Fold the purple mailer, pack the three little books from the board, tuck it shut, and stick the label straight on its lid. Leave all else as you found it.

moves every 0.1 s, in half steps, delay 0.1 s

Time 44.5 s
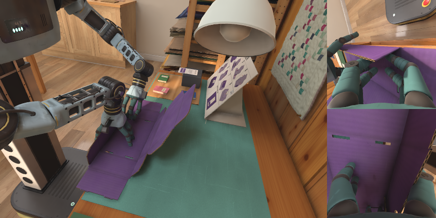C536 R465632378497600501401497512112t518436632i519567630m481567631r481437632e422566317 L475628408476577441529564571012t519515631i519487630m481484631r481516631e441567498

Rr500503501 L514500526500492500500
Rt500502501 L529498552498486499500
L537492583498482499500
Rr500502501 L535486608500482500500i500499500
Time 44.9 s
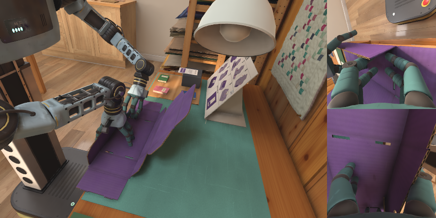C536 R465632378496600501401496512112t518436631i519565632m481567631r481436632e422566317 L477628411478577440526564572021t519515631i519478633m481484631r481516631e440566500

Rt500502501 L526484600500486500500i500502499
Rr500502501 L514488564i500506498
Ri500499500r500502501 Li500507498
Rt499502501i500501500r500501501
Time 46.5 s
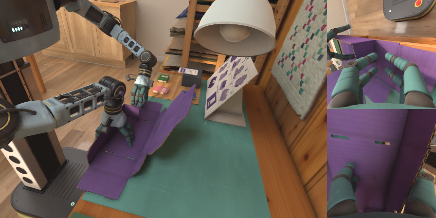C536 R465632378496600501401496512112t519434631i519566630m481567632r481435631e422566318 L482626428484576438520565574015t519515631i519484631m481484631r481516631e436559509

Ri500499501 L533472526505536465500t500504500i500497500m500496500r500504500
L547466535506550454500
L552468533506556454500t500503500i500496500m500496500r500504500
L556478524505560458500i500497500
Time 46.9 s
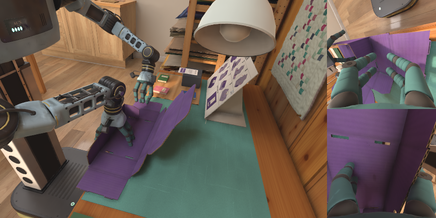C536 R465632378496600501401496512112t519434631i519567631m481567632r481434632e422566318 L488622433487581443547556569022t519519631i519481631m481481631r481519631e438557510

Rr500499499 L561486515505562465500t500503500i500496500m500497500r500503500
L568500508505568470500
Ri500498501 L573510501504572474500t500504500i500497500m500497500r500503500
L575520498503576476500
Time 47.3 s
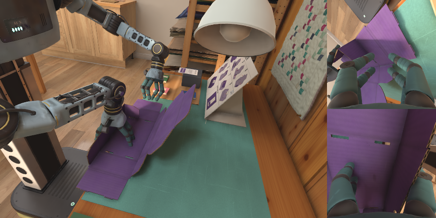C536 R465632378496600501401496512112t519434631i519566631m481567631r481434631e422566318 L499620436484585450579541545029t519522631i519477631m481478631r481522631e444557505

L576524496505576477500t500503500i500497500m500497500r500503500
L573528497504572479500
L565528494503564481500
Rt499501500 L545524489501546487500
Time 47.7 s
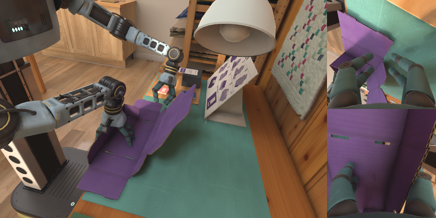C536 R465632378496600501401496512112t519434631i519566631m481567632r481434631e422566318 L511624435475588461595530506035t519526631i519475631m481475631r481525631e456558489

L521518478503526492500t500499500i500501500
L498512458
L483508444
Ri500500499 L482506453501500498500
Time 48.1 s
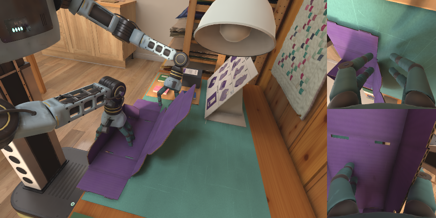C536 R465632378496600501401496512112t518434631i519565632m481567632r481434631e422566318 L515627431473590465596526491034t519525631i519475631m481474631r481526631e461557478

Rr500499500 L488502474
Rt500502501
hold
hold
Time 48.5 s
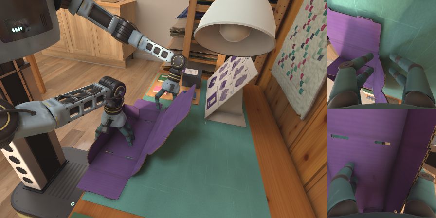C536 R465632378496600501401496512112t519434631i519566630m481567631r481434631e422566318 L513628426473590466596525491034t519525631i519475631m481474631r481526631e461559477

Ri500500501 L499500502
L497498501503500499500t500494500i500507500m500506500r500494500
Lt500488500i500513500m500513500r500488500
Lt500488500i500513500
Lt500495500i500506500m500508500r500489500
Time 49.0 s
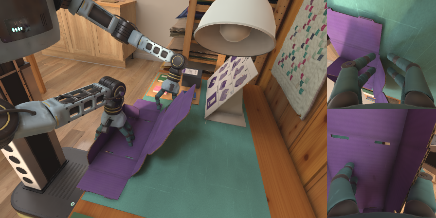C536 R465632378496600501401496512112t519434631i519567631m481567632r481434631e422566318 L512627426474591467596525491019t519517631i519483632m481481631r481519631e461559478

Rr500498500 Lt500495500i500505500m500506500r500495500
Lt500499500i500502500m500502500r500499500
Ri500498501 Lt500495498i500508497m500506497r500496498
Lt500492497i500513495m500512495r500489496
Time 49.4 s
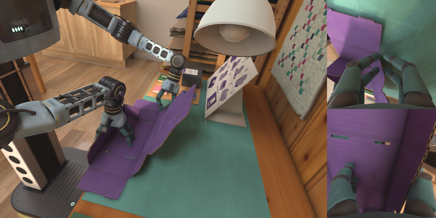C536 R465632378496600501401496512112t519434631i519567631m481567631r481434632e422566318 L512627426474591467596525491007t519512631i519489632m481488631r481513631e461559478

Rr500499499 Lt500495500i500505500m500505500r500496500
Lt500498501m500499501r500502501
L500500500503500499500t500498501i500501501m500496501r500503501
L497500501t500500499i500501500m500501500r500498500
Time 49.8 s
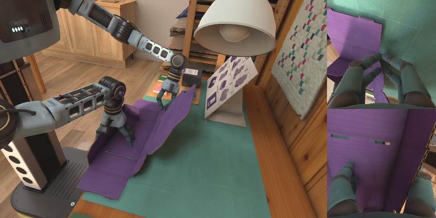C536 R465632378496600501401496512112t519434631i519566631m481567632r481434631e422566318 L512627426474591467596525491000t519508631i519493631m481492630r481511631e461559478

Rt499502501i500499500 L496498500504498500500t500496498i500507497m500507498r500492497
L484492499510486504500t500492496i500513493m500514494r500486494
L471486498516472508500t500490496i500516492m500515493r500484493
L456478495523454512500t500496498i500506497m500506497r500493497
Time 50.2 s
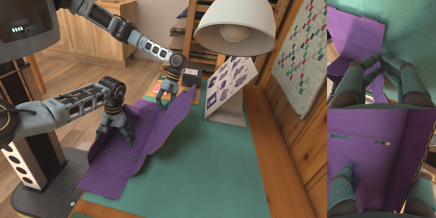C536 R465632378496600501401496512112t518434631i519565631m481567632r481434631e422566318 L511627427474592469597526496000t519507630i519495630m481494630r481509630e460559478

L448474493528440516500t500498500i500503499m500502500r500496499e484498544
L443474485531432515500t500499500i500502499
L445478479531430515500t500499499m500503499
L450480470532432513500i500503498
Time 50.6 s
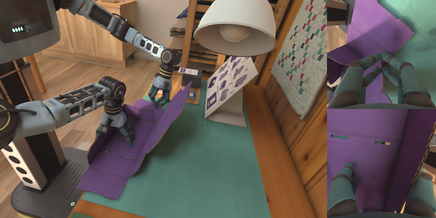C536 R465632378496600501401496512112t518434631i519565631m481567631r481434631e422566318 L503622425477594476589530534000t519507631i519494631m481493631r481509631e457559486

Ri500501500 L454484464530432512500
L461486456530430512500
L465488451529430511500
L471492448527428510500
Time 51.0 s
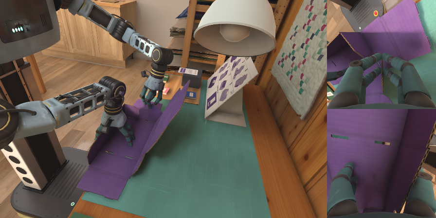C536 R465632378496600501401496512112t518434631i519567631m481567632r481434631e422566318 L495620420479596485565526571000t519508630i519494630m481493630r481509631e457560486

Ri500499500 L477494447523428508500
L485498445520426506500
Rt500502502 L490502446517426506500
L497504446516426505500
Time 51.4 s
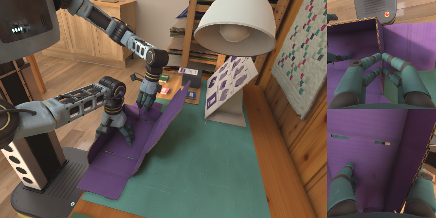C536 R465632378496600501401496512112t518434631i519567631m481567632r481434631e422566318 L491618411480597489528516595000t519508630i519494630m481493631r481509631e458562480

Ri500499501 L499506445516426505500
Rt500503501 L507508448516424501500
L512512448517424499500
Rt500503500 L518514450518426497500
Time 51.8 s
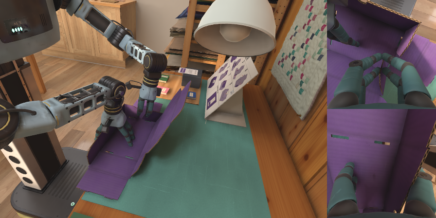C536 R465632378496600500401496512112t519434632i519567631m481567631r481434631e422566318 L491619402483598491484507598000t519508630i519494630m481493631r481509631e458564471

Ri500498500 L522516455517428496500
L525516461515434495500
L523516467513442494500
L517512480508462495500
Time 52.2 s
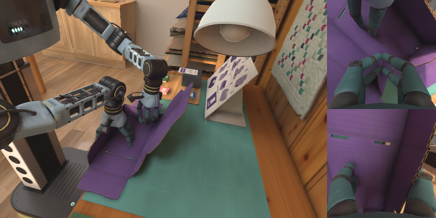C536 R465632378496600501401496511112t519434631i519565631m481567631r481434631e422566318 L495622394488599494445498584000t519508630i519494630m481492631r481508630e458565461

hold
hold
Ri500501500
hold
hold
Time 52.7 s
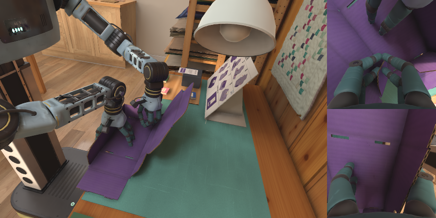C536 R465632378496600501401496511112t519434631i519566631m481567632r481434631e422566318 L496623392490599495436497576000t519508630i519494630m481492631r481508630e458565457

L498500503499506502500
Ri500499501 L494498510496514502500
L483492523492536505500
Rr500499500 L475488536488558504500e503496552
L474484545486572503500
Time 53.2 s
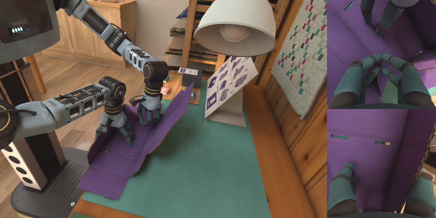C536 R465632378496600501401496511112t519434631i519567631m481567632r481434631e422566318 L495622393488599495442498581000t519508630i519494630m481492631r481508630e458565459

L477486551485576502500t500498500
Rt499503502 L483490556487576501500t500497500i500504499
L487494558493576500500
L492500561502576497500
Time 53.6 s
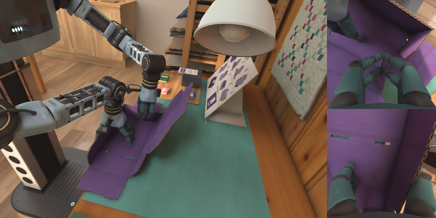C536 R465632378496600501401496511112t519434631i519566631m481567632r481434631e422566318 L491619401485599492481505598000t519507631i519494630m481492631r481508630e458564470

L495502561510572495500
Ri500499500 L498504544512550496500t500498499i500504498
L499502523
Ri500499500 L498500506504508500500
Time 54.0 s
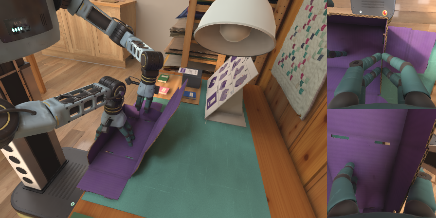C536 R465632378496600501401496512112t518434632i519566631m481567631r481434631e422566318 L490619411487599501522502598000t519507631i519494631m481492631r481508631e459562476

Rt500504501
L498500499
Rt500503500
L500500500t500499499i500503498
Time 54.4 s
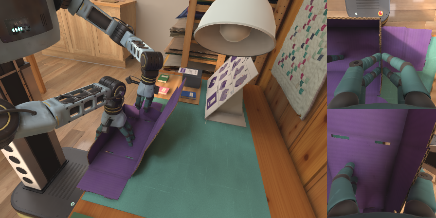C536 R465632378496600501401496511112t519434631i519566631m481567632r481434631e422566318 L490619412487599504525500597000t519507631i519494631m481493631r481509631e459561476

L503498499t500500499i500501499m500502499r500498499
Lt500505500i500495500m500497500r500502500
L506496499t500509501i500490501m500492501r500507501
Li500490501m500491500r500508500
L504498500r500506500
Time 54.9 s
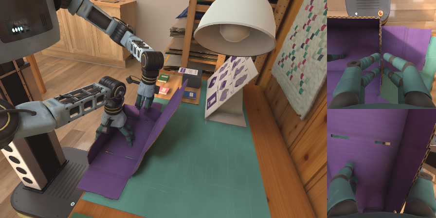C536 R465632378496600501401496512112t519434631i519566631m481567632r481434631e422566318 L491619412486599504525500597009t519513631i519489631m481489631r481512631e459561476

L503498499t500504500i500494500m500494500r500505500
Rt500503502 Lt500504500i500495500m500495500r500504500
hold
Li500498500m500498500
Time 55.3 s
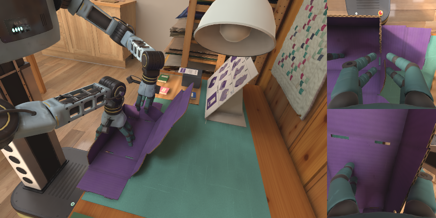C536 R465632378496600501401496512112t519434631i519566631m481567632r481434631e422566318 L491618412486599504525500597021t519519631i519481631m481481631r481518631e460561475

hold
Rr500500499 L499504502499500497500
L496510502499500494500t500499500i500501500m500501500
Rt499503501i500500501 L488524504497500486500
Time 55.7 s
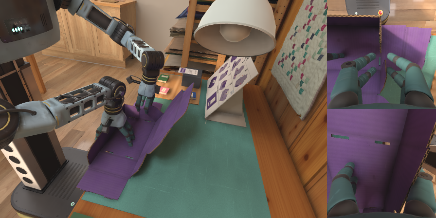C536 R465632378496600501401496512112t519434631i519566631m481567632r481434631e422566318 L491619412487599504525500597024t519520631i519480631m481480631r481519631e459561476

L481536504494500480500r500499500
L479536503494500480500t500496498i500506498m500505498r500494498
Ri500499500r500499501 L483528504495500485500t500499500i500501500m500501500r500499500
Lt500495498i500506498m500506498r500494498
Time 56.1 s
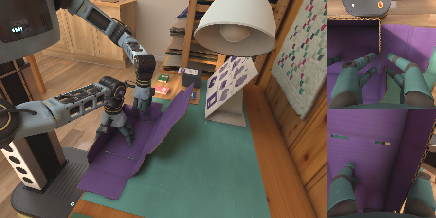C536 R465632378496600500401496512112t518434631i519567631m481567632r481434630e422566318 L488624413498600501525500597018t519517631i519483631m481483630r481517631e456563480

Rr500500501 L496508500t500493498i500510497m500510497r500490497
Lt500501501i500499501m500499501r500501501
Lt500498502i500502502m500501502r500498502
Lt500499502i500500502m500500502r500499502
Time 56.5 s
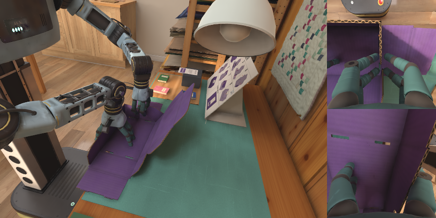C536 R465632378496600501401496512112t518434631i519566631m481567632r481434631e422566318 L488625413500600500525500597011t519514630i519488630m481487629r481513630e455564481

Lt500495500i500503501
Lt500494500i500505500m500504500r500495500
Rt500502501 Lt500494500i500505500m500504500r500494500
Lt500495500i500505500m500504500
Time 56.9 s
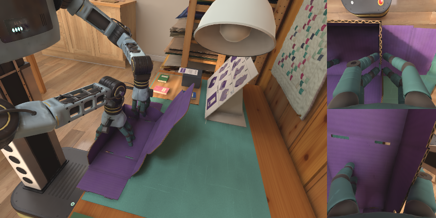C536 R465632378496600501401496512112t518434631i519566631m481567632r481434631e422566318 L488625413500600500525500597003t519509631i519490631m481489631r481510631e455564481

Lt500499500i500503500m500504500r500495500
Lt500498499i500502499m500501500r500498499
Lt500494497i500508496m500506497r500493496
Lt500490495i500514493m500512494r500487493
Rr500501500 Lt500488494i500517491m500516492r500483491
